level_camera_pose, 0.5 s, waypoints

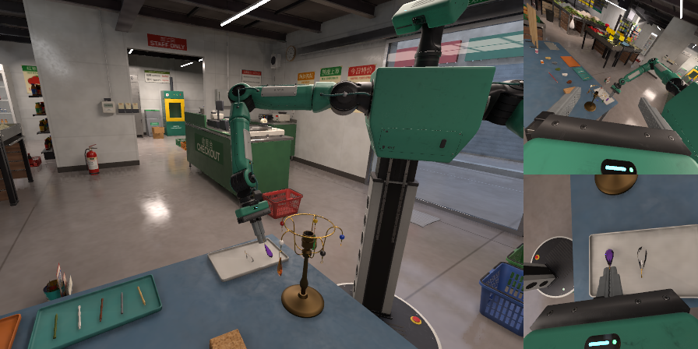R 13 453 758, 34 86 -38, -81 5 -59, 1. L 497 -68 375, -89 25 38, 32 -25 91, 110. Camera 496, 1 28 96, 100 -3 0
R503613439534586462419505441001 L624483344411525538532475591110

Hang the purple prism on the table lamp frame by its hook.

R503583407554569451433500426000
